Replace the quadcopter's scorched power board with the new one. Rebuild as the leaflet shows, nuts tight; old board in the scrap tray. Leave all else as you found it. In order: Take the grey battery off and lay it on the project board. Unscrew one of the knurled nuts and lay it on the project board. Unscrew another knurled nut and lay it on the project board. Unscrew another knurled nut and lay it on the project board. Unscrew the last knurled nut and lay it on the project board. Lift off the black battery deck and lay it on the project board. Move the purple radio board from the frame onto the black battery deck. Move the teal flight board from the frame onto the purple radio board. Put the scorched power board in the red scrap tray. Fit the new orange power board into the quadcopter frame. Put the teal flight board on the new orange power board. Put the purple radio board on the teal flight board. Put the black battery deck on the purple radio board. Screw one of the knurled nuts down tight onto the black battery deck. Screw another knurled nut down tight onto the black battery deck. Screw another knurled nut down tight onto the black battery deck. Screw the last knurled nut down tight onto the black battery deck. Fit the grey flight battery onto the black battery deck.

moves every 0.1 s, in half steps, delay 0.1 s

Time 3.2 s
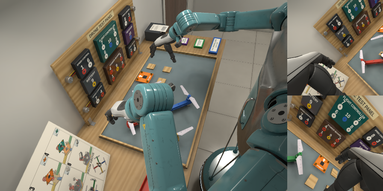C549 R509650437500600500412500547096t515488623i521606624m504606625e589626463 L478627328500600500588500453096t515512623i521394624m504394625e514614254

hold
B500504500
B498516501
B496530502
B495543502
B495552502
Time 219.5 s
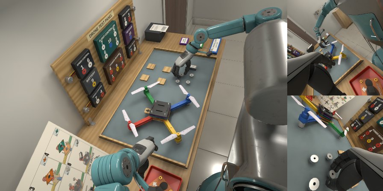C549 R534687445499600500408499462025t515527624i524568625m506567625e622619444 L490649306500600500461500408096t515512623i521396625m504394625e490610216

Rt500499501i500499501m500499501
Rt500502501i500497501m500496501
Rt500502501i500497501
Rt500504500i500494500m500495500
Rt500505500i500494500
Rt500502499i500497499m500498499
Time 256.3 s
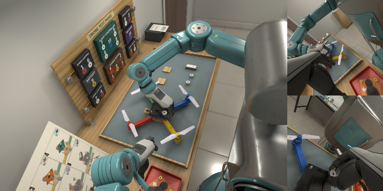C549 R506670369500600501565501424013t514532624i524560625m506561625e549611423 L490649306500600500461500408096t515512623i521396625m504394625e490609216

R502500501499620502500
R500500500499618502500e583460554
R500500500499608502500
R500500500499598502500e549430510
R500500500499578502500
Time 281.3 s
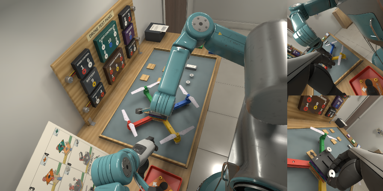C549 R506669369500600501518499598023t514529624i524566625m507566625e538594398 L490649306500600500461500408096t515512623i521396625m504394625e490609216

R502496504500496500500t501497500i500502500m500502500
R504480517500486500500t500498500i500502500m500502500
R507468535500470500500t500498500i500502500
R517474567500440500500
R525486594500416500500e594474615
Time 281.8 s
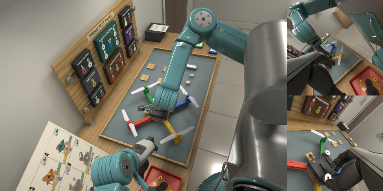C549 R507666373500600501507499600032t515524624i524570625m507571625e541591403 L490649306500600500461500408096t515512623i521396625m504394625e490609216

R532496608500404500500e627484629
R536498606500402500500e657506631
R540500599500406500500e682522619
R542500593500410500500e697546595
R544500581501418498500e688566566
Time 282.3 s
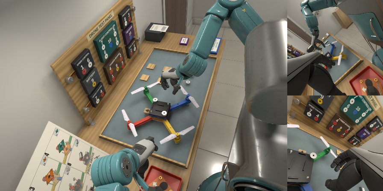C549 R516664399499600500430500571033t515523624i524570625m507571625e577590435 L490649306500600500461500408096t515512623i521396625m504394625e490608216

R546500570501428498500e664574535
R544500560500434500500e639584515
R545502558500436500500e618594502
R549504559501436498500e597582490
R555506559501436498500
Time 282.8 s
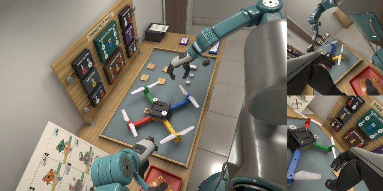C549 R528664418500600499401500511033t515523624i524570625m507571625e619611444 L490649306500600500461500408096t515512623i521396625m504394625e490609216

R553518552502438501500
R543554539502450501500
R529580527501466498500
R515574513501482498500
R505552504
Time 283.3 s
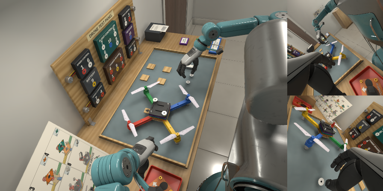C549 R540674430500600499407500464033t515523624i524570625m507571625e633623440 L490649306500600500461500408096t515512623i521396625m504394625e490609216

R500526500
hold
hold
R501514498t500501500m500499500
R501526498500502500500t500502500
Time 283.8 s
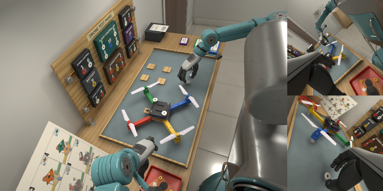C549 R540681430500600500408500462033t515523624i524570625m507571625e632623440 L490649306500600500461500408096t515512623i521396625m504394625e490609216

R501530498t501506499i499498499m500497499
R501524498t500501500i499500500m500499500
R500514500t500504500i500498500m500498500
Rt500507499i500496500m499496499
Rt500499500i501500500m500499500
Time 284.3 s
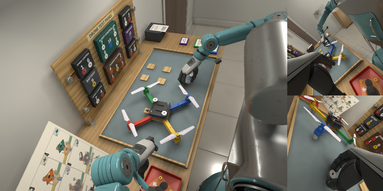C549 R541688430500600500407500462027t515527624i523569625m507569625e631623440 L490649306500600500461500408096t515512623i521396625m504394625e490609216

Rt500501500i500501500m500499500
Rt500503500i500499500m500498500
Rt500502501i500497501m500496501
Rt500502501i500492501
Rt500502500i500496500m500496500
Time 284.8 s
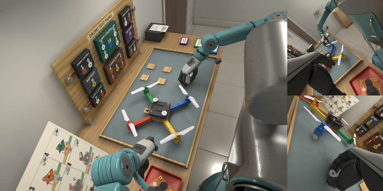C549 R541688430500600500407500462020t515531624i524567625m506564625e631623440 L490649306500600500461500408096t515512623i521396625m504394625e490609216

Rt500501500i500497500m500499500
Rt500505499i500498499m500497499
Rt500510497i499495498m500495498
Rt501511497
hold
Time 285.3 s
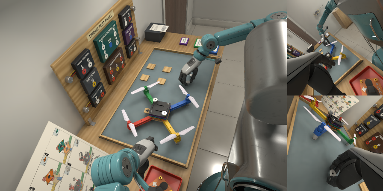C549 R541688430500600500407500462015t515532624i524563625m506562625e631623440 L490649306500600500461500408096t515512623i521396625m504394625e490609216

Ri499495499m500495498
Rt501510497
hold
R500496500m499494498
R500472500i499494498
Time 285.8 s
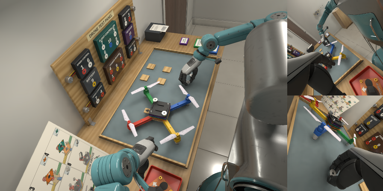C549 R541687430500600500407500462014t516533624i524562625m507562625e631623440 L490649306500600500461500408096t515512623i521396625m504394625e490609216

R500446500t500511497
R500426500
R498416499500496500500
R492416488500478500500
R483426473500456500500
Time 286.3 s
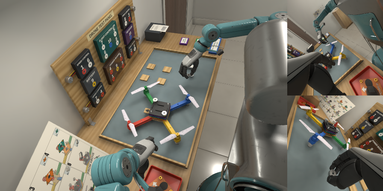C549 R540673430500600500408500461014t515533624i524562625m506561625e633622440 L490649306500600500461500408096t515512623i521396625m504394625e490609216

R472452456500430500500
R462480442501408498500e397458526 Le498500499
R458496438501398498500e375464518
R458500438498396499500e367468509
R460500435499396502500e360472495
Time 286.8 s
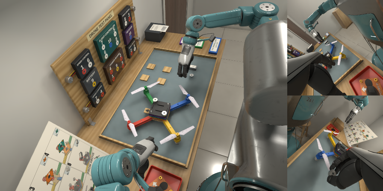C549 R533662418500600501453501412013t515533624i524562625m506561625e611613445 L490649306500600500461500408096t515512623i521396625m504394625e490608216

R460502435500396500500e356480482
R458502438500396500500e359488469
R459500437500396500500e361494454
R460500435500396500500e368490439
R459500437500396500500e377486426
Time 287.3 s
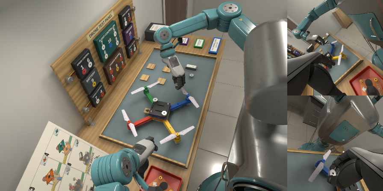C549 R522662401500600500547500412013t515533624i524562625m506561625e574608439 L490649306500600500461500408096t515512623i521396625m504394625e490608216

R459502437502398501500e389490418
R462508440502404501500e407496417
R472516453500426500500e435504435
R480522471500452500500e458512457
R490516487499476502500e483506480
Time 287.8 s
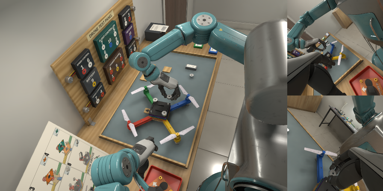C549 R512663385500600500598500480013t515533624i524562625m506561625e547606419 L490649306500600500461500408096t515512623i521396625m504394625e490608216

Re498498496
hold
hold
R500508503503500500500
R500514503
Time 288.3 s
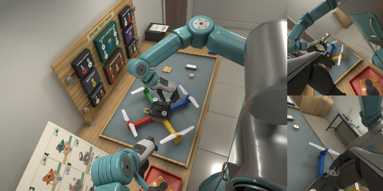C549 R510665383500600500600500491013t515533624i524562625m506561625e544607417 L490649306500600500461500408096t515512623i521396625m504394625e490608216

R500516500
R500514500
R500512500
R500512500500508500500
R500508503499548502500
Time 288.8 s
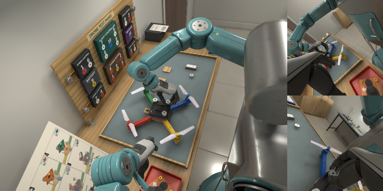C549 R511669384500600501600500491013t515533624i523562625m506561625e544609417 L490649306500600500461500408096t515512623i521396625m504394625e490608216

R500504503499594502500e541504547
R500504503500616500500
R502504501500620500500e571498565
R502504501499620502500
R502502501499622502500e592488561
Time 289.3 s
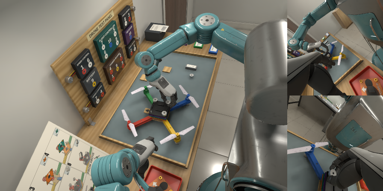C549 R511670384500600501555501416013t515533624i524562625m506561625e560610432 L490649306500600500461500408096t515512623i521396625m504394625e490608216

R502502501499622502500
R502504501499618502500e590474539
R502502501497604500500
R500502500497590500500e552452507 Le502500501
R500504500499580502500
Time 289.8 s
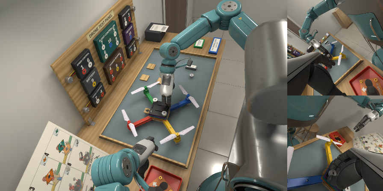C549 R511670384500600501456501410013t515534624i524562625m506561625e580601440 L490649306500600500461500408096t515512623i521396625m504394625e490608216

R500502500499568502500
R500502500500556500500
R502504501500552500500e496440471
R503504500500550500500e497472485
R503504500500552500500e502518510
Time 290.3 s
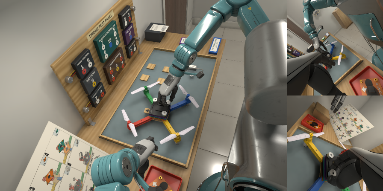C549 R511670384500600501417501445013t515534624i524562625m506561625e582587435 L490649306500600500461500408096t515512623i521396625m504394625e490608216

R500504500500566500500e497562529
R500502500500582500500e478574523 Le497506497
R500502500499594502500
R497504500500606500500
R497502500502616501500
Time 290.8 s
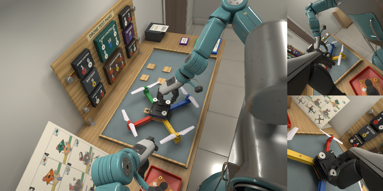C549 R511670383501600500401501517013t515534624i524562625m506562625e572597436 L490649306500600500461500408096t515512623i521396625m504394625e490609216

R497502500502622501500e388492428
R497504500502622501500e399484418
R499502502502620501500t500511496i499496499e416490419
R500502500503620500500e432492425
R499504502501622498500e446498434
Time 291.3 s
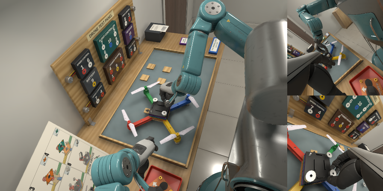C549 R511670383499600500471500596013t514533624i524561625m506561625e548595416 L490649306500600500461500408096t515512623i521396625m504394625e490608216

R499502502501602498500t500506499i500498500m500497499
R500500500500560500500t501501500i500499500m500499500
R500500500500502500500t501499500i500501500m500501500
R502496501500438500500t501499500i500502500m500502500
R503494500500396500500t500498500i500503500m500502500e540470533
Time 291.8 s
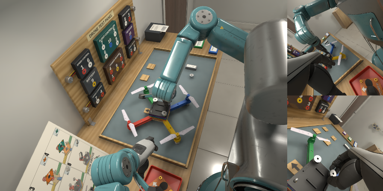C549 R511670383500600500525500597015t514532624i524562625m506562625e544595411 L490649306500600500461500408096t515512623i521396625m504394625e490608216

R503496500500380500500t499497500i500503500m500503500
R502498501501380498500t500493500i500505500m500505500
R502498501500380500500e583500575
R502498501500380500500m501504500
R502498501500380500500t500499500i500502500e607518574
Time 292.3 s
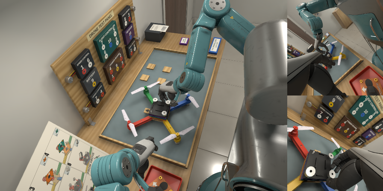C549 R511669383500600500420500561028t515525624i524568625m506568625e565592430 L490649306500600500461500408096t515512623i521396625m504394625e490608216

R500502503500388500500
R500502503498402499500e577504533
R500500503498416499500
R497498503498424499500e530486504
R497500503500432500500
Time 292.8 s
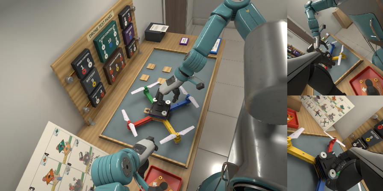C549 R512669383501600501402501479030t515524624i524569625m507569625e582594438 L490649306500600500461500408096t515512623i521396625m504394625e490609216

R496498502499438502500e505522509
R497500500500440500500e502560523
R499500502500434500500e494584523
R500500500500424500500e483588517
R500500500500416500500e465584505
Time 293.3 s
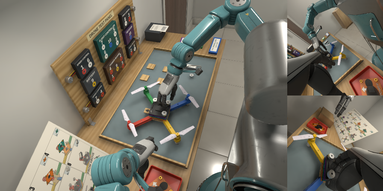C549 R511669384500600501431501427030t515524624i524569625m507569625e583603441 L490649306500600500461500408096t515512623i521396625m504394625e490609216

R500502500500404500500
R499504502500390500500
R497500500500382500500
R498500499500380500500e404508446
R498500499503378500500t500505500i500496500m500495500
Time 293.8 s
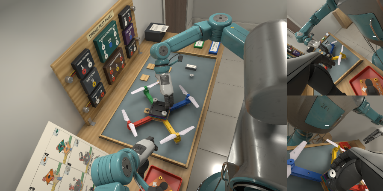C549 R511669384500600500528500404030t515524624i524569625m507569625e562618434 L490649306500600500461500408096t515512623i521396625m504394625e490609216

R498504499503378500500e413496433
R498504499503378500500t500505500i500496500m500495500e426488433
R498502499504380501500t500504500i500495500m500495500e439456433
R498500499504410501500t500504500m500496500e463442448
R499500502503458500500i500496500
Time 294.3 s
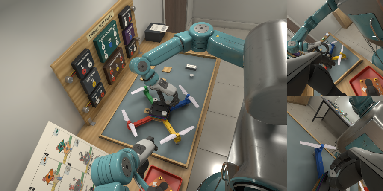C549 R511669383500600500598500481018t515530624i524564625m507563625e544612418 L490649306500600500461500408096t515512623i521396625m504394625e490609216

Rt500503499i500499499m500499499
Rt501507498i499497499m500497499
Rt501511496i499496498m499495497
R500500503502530501500
R500500503502578501500t501508498m500495498e530500536
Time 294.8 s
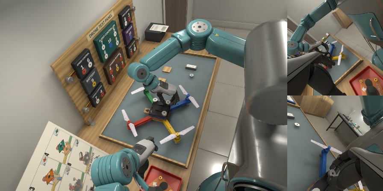C549 R511670383500600501599500488014t515533624i524562625m506561625e545611418 L490649306500600500461500408096t515512623i521396625m504394625e490608216

R500500503500610500500t501506499i499497500m500496499
R500500503499620502500t502507498i499496499e568496565
R502500501499620502500t502509498m500495498
R502500501500620500500t502510497i499494498m500494498e586492562
R502500501500622500500
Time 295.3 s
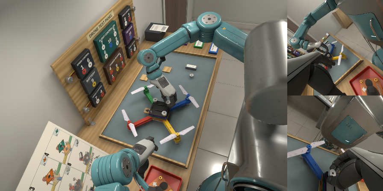C549 R511670384500600501543501410014t515533624i523562625m506561625e562610433 L490649306500600500461500408096t515512623i521396625m504394625e490609216

R502500501499622502500e595476545
R502500501497610503500
R502500501499594502500e561458514
R502500501499584502500
R500500500499574502500
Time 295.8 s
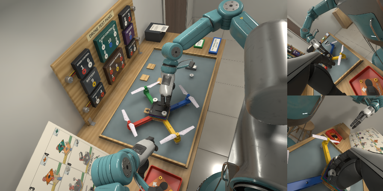C549 R511670384500600501448501415013t515533624i524562625m506561625e581600440 L490649306500600500461500408096t515512623i521396625m504394625e490609216

R500500500499562502500e514430480
R503500500500556500500e502444478
R503500500500554500500e504480493
R501502498498558499500e501522508
R501502498500570500500e492556519
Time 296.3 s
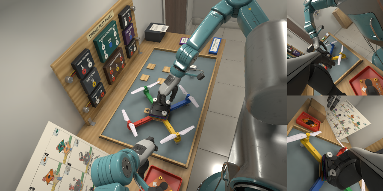C549 R511670384500600501413501451013t515533624i524562625m506561625e583591437 L490649306500600500461500408096t515512623i521396625m504394625e490608216

R500500497500582500500e473564517
R501500498499592502500
R498500499499606502500
R498500499502616501500
R500500497502620501500e388482428
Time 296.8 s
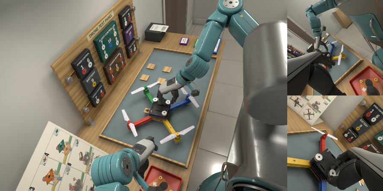C549 R511670384500600500407500537014t515533624i524561625m506561625e567600434 L490649306500600500461500408096t515512623i521396625m504394625e490609216

R498500499500622500500e397484417
R498500499501622498500e413490420
R498500499501620498500e430482418
R498500499501620498500e448474425
R498498499501600498500t501506499i500498500m500497499
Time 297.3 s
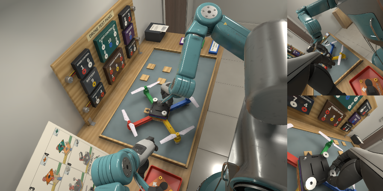C549 R511670383500600500492500600013t514533624i523561625m506561625e546594413 L490649306500600500461500408096t515512623i521396625m504394625e490609216

R498498499501560498500t500501500i500499500m500499500
R501498498500504500500t500499500i500501500m500501500
R501496498500440500500t501499500i500502500m500502500
R503496500498396499500t501498500i500503500m500502500e538474532
R503496500500382497500t500497500i500503500m500503500
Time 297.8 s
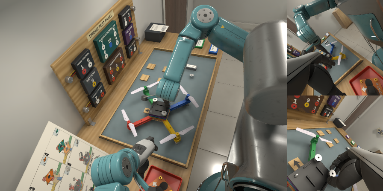C549 R511669383499600501509499600017t515531624i524563625m506562625e545594412 L490649306500600500461500408096t515512623i521396625m504394625e490609216

R503498500501380498500t500494500i500505500m500506500
R502500501500380500500e582500574
R502500501498382499500i500503500
R502498501498382499500e607514574
R500500503500388500500i500501500
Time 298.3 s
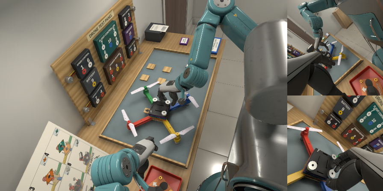C549 R511669383500600501415500552029t515525624i524568625m506569625e565592429 L490649306500600500461500408096t515512623i521396625m504394625e490608216

R500500503500402500500
R499500502498412499500e552492515
R497500503498422499500
R497498503499434502500
R497498503499440502500e510526513
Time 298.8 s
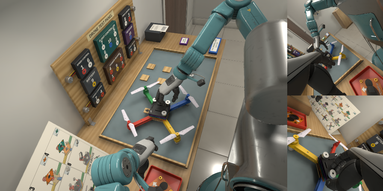C549 R512669384501600501408501461030t515525624i524569625m506569625e584592438 L490649306500600500461500408096t515512623i521396625m504394625e490609216

R496498502500440500500e502558523
R497502500500432500500e495582525
R500502500500420500500e480594517
R502500501500412500500e461590504
R500500500501400498500
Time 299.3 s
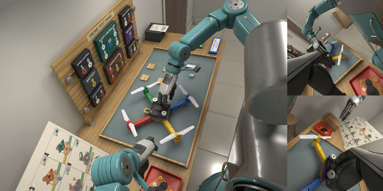C549 R511669384500600501450501413030t515525624i524569625m506569625e580612442 L490649306500600500461500408096t515512623i521396625m504394625e490609216

R498500499500388500500
R497500497500382500500e407516456
R498502499500380500500t500501500i500499500m500498500
R498502499501380498500t500504500i500496500m500495500e408500436
R498504499503380500500m500495500
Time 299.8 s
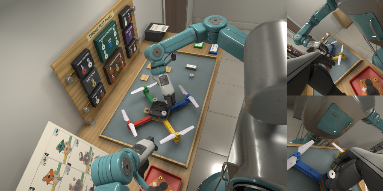C549 R511669384500600500540500408030t515525624i524569625m506569625e561618434 L490649306500600500461500408096t515512623i521396625m504394625e490609216

R498502499503380503500t500504500i500496500m500495500e427486434
R498504499503382500500t500504500i500496500m500495500e442480438
R499502502503416500500i500496500
R499500502503464500500t500504500i500496500
R500500503502528501500t500501500i499500500
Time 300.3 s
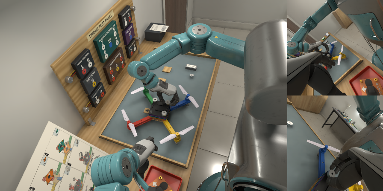C549 R511670383500600500599499488017t515530624i524563625m506561626e544616418 L490649306500600500461500408096t515512623i521396625m504394625e490608216

R500500503503584503500t501505498i499499499m500497498e533502538
R502500501502612501500t501509497i499497498m500495497
R502500501500618500500t502511496i500495498m500494497e570498563
R500500503500620500500t502511497
R502498501500622500500e591494563
